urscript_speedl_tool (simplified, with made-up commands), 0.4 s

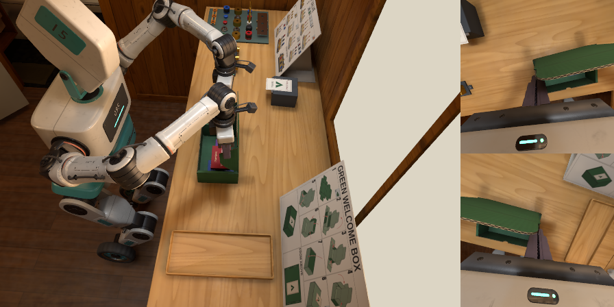R 9 846 605, 7 100 -1, 9 -1 -100, 2. L 13 846 823, 6 100 0, -13 1 -99, 2. Base. Camera 1029, 2 81 58, 100 -2 0

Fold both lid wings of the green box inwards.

right: speedl(in_tool([-0.067, -0.016, 0.037, -0.03, 0.66, 0.30]), a=5)
right: rq_move(255)
left: speedl(in_tool([-0.067, 0.016, 0.036, 0.03, 0.67, -0.30]), a=5)
left: rq_move(255)
set_base([0.000, 0.000, 0.000])
